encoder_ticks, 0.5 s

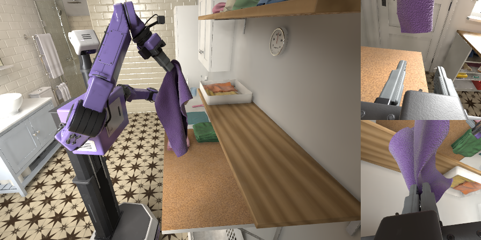R joints 126 34 119 84 -30 -136 -118, 462 -125 1498, 54 27 -80, -68 69 -23, 7. L joints 48 64 116 115 135 46 85, 443 59 1086, 4 -98 -18, -100 -4 0, 46. Torso joints 835. Base. Camera 597 -817 1647, -12 87 -47, 99 12 -3
3479,2436,3398,3009,1709,497,704,7,2595,2771,3364,3359,3586,2573,3010,46,835,0,0,2048

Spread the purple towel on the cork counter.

3479,2436,3398,3010,1709,497,702,6,2595,2771,3365,3359,3586,2573,3011,46,835,0,0,2048
